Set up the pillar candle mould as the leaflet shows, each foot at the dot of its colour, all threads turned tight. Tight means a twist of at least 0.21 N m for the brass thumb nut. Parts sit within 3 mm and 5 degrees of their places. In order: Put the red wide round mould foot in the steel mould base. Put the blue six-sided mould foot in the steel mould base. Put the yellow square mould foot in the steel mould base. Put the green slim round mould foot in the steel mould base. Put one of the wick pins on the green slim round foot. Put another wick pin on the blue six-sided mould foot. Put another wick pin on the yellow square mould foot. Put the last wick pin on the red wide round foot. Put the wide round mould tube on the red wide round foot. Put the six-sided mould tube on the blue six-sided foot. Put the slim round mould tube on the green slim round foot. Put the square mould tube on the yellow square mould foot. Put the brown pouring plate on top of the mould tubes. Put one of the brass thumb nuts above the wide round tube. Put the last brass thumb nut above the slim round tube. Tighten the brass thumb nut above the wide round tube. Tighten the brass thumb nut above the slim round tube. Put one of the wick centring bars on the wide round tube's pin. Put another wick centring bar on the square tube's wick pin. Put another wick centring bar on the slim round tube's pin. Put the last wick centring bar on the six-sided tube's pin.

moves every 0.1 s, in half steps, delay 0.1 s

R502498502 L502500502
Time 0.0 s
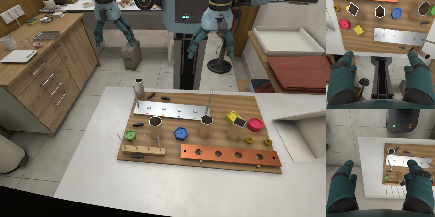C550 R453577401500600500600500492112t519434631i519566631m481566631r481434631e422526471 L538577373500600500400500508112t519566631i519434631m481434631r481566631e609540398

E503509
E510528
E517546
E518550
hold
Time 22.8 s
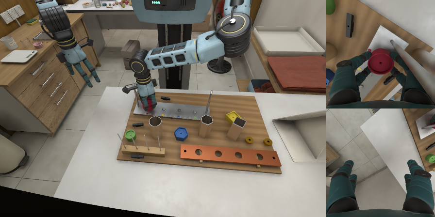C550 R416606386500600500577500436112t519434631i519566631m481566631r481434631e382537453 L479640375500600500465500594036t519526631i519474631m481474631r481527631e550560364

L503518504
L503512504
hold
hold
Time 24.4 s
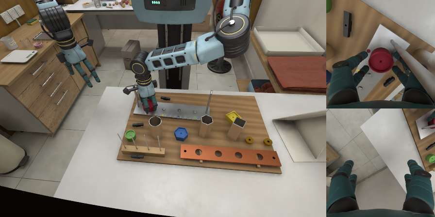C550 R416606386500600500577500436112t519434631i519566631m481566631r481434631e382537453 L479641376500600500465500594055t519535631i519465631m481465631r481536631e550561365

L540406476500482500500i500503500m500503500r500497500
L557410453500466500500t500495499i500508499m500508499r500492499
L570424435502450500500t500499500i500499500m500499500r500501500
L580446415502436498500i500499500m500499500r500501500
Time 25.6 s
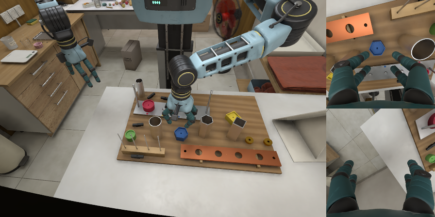C550 R416605386500600500577500436112t519434631i519566631m481566631r481434631e382537454 L512628339500600501404500529047t519532631i519468631m481468631r481532631e582551361

L509568494
L502542502
hold
hold
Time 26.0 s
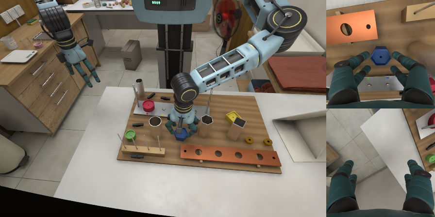C550 R416606386500600500577500436112t519434631i519566631m481566631r481434631e382537454 L513639338500600501403500525047t519532631i519468631m481468631r481532631e581556362

L502500502
hold
L502502502
L502514502
L503528504i500501500m500501500
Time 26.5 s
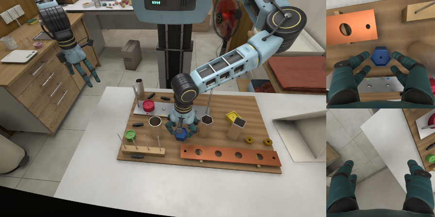C550 R416606386500600500577500436112t519434631i519566631m481566631r481434631e382537454 L513639338500600500403500525047t519532631i519468631m481468631r481532631e581557363

L503536504t500496499i500506499m500506499r500494499
L503534504498500502500t500497500i500502500m500502500r500498500
L502522502t500495500i500507499m500507499r500493499
Lt500500501i500500501m500500501r500500501
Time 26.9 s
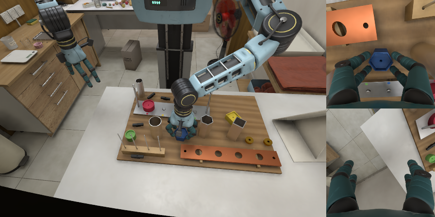C550 R416606386500600500577500436112t519434631i519566631m481566631r481434631e382537454 L514644338500600500403500525042t519530630i519471631m481472631r481529630e579559363

Li500499500m500499500
Lt500495500i500504500m500504500r500496500
Lt500495500i500505500m500505500r500495500
Lt500495500r500495500
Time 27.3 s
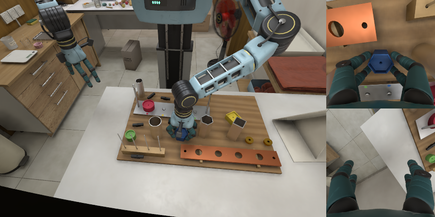C550 R416606386500600500577500436112t519434631i519566631m481566631r481434631e382537454 L513646338499600500403499525040t519528631i519472631m481473631r481528631e579560363

Lt500498499r500497499
Lt500493498i500510497m500510497r500489497
Lt500488496i500518494m500518494r500482494
Lt500487496i500520493m500520493r500480493
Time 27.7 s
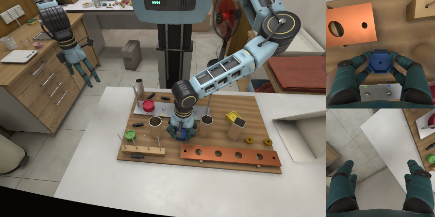C550 R416606386500600500577500436112t519434631i519566631m481566631r481434631e382537454 L513646338499600500403499525032t519524631i519476631m481476631r481525631e579560363

L502490502r500481494
L502480502
L502474502
L502474502
hold
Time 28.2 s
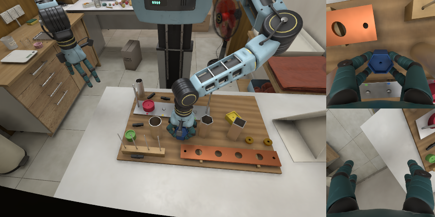C550 R416606386500600500577500436112t519434631i519566631m481566631r481434631e382537454 L513643338499600500403499525032t519524630i519476631m481476631r481524630e580559363

L500490502
hold
hold
hold
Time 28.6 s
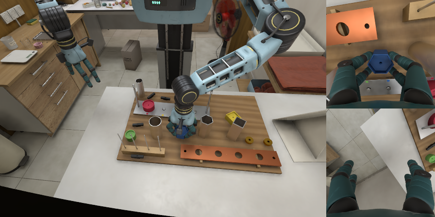C550 R416606386500600500576500436112t519434631i519566631m481566631r481434631e382537454 L513641338499600500403499525032t519524630i519476631m481476631r481524630e581558363

L502480502
L503458504
L503438518500506500500
L503436538500514500500
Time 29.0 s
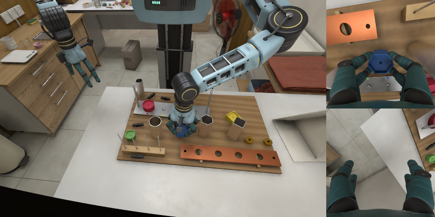C550 R416606386500600500577500436112t519434631i519566631m481566631r481434631e382537454 L513637338499600500403499525032t519524630i519476631m481476631r481524630e581557363

L503462571500528498500
L503492595500538498500
L504516611502544498500
L504524615502546500500
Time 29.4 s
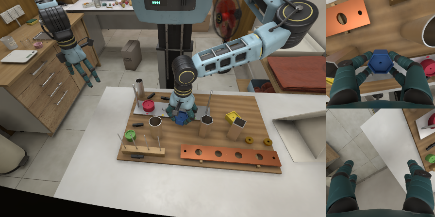C550 R416606386500600500576500436112t519434631i519566631m481566631r481434631e382537454 L514631350500600499409500541031t519524630i519476631m481476631r481524630e585553363

L505524607502542500500
L504524593502538500500e496508501
L503528562502524500500
L502530532
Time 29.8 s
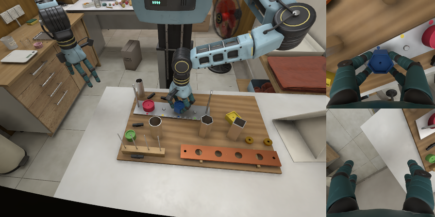C550 R416606386500600500576500436112t519434631i519566631m481566631r481434631e382537454 L514636367500600499422500562031t519524630i519476631m481476631r481524630e587556364

L502524510500504500500
hold
hold
hold
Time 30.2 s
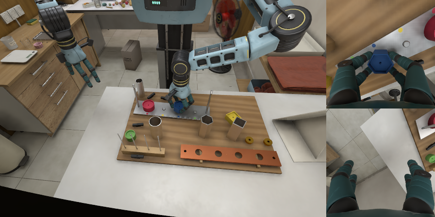C550 R416606386500600500577500436112t519434631i519566631m481566631r481434631e382537454 L514640370500600499424501565031t519524630i519476631m481476631r481524630e585557364

hold
L502506502
L502512502502500500500
L502518502
L502518502
hold
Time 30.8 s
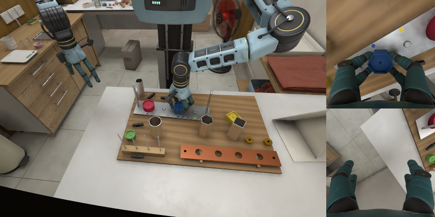C550 R416606386500600500576500436112t519434631i519566631m481566631r481434631e382537454 L514641370500600500424500565031t519524630i519476631m481476631r481524630e585558364

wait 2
Lt499492498i500515495m500515495r500486496
Lt500497500i500505499m500505499r500495499
Lt500501500i500499500m500499500r500501500
Lt500503500i500497500m500497500r500503500
Lt500505500i500495500m500495500r500505500
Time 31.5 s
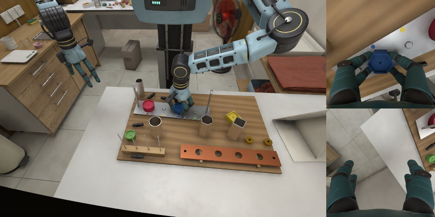C550 R416606386500600500576500436112t519434631i519566631m481566631r481434631e382537454 L514643370500600500424500565035t519525631i519475631m481474631r481526631e585559364

Lt500507500i500493500m500493500r500506500
L500498502m500495500
Lt500503500i500497500
L500492502
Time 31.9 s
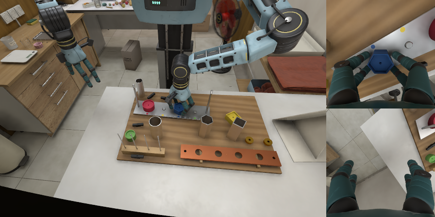C550 R416606386500600500577500436112t519434631i519566631m481566631r481434631e382537454 L514643370500600500424500565047t519532631i519468631m481469631r481531631e585559364

L502472502
L502446502t499504500i500496500m500496500r500504500
L502420502
L504402501
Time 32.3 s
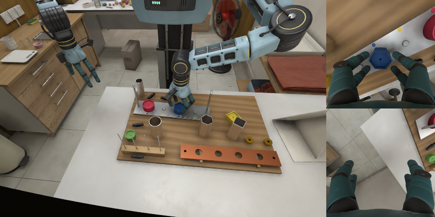C550 R416606386500600500577500436112t519434631i519566631m481566631r481434631e382537454 L514637370500600500424500565051t519534631i519467631m481467631r481533631e585557364

L514394498500502498500
L526390495500504498500
L545396490500510498500
L567406486500514500500
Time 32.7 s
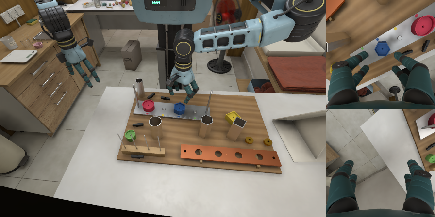C550 R416606386500600500577500436112t519434631i519566631m481566631r481434631e382537454 L516619369500600499425501566055t518536631i519465631m481465631r481535631e590549363

L590424480502518500500
L610444476502522500500
L623462472502526498500
L629476471502528498500
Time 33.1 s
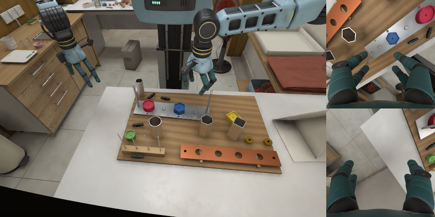C550 R416606386500600500577500436112t519434631i519566631m481566631r481434631e382537454 L532606365499600499433500574055t518536631i519465631m481465631r481535631e605541369

L633484470500528498500
L631494470500526498500
L627510471500526498500
L617530475502524498500
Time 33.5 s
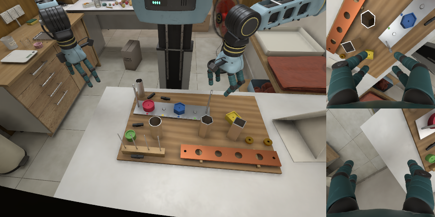C550 R416605386500600500577500436112t519434631i519566631m481566631r481434631e382537454 L554604360499600499446500584055t518536631i519465631m481465631r481535631e623538386

L598560478502520498500
L574582485500514498500
L547600490
L526606495498506500500e494512487
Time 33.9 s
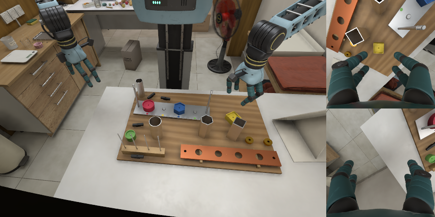C550 R416605386500600500576500436112t519434631i519566631m481566631r481434631e382537454 L569615356500600500455500590055t518536631i519464631m481465631r481535631e629539398

L512606500e485516474
L504600501498502500500
L503584504
L501562504
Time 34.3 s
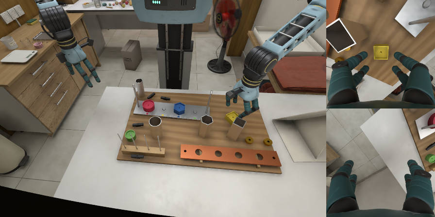C550 R416605386500600500577500436112t519434631i519566631m481566631r481434631e382537453 L572633355500600500457500590055t518536631i519464631m481465631r481535631e628542395

L500536502
hold
hold
hold
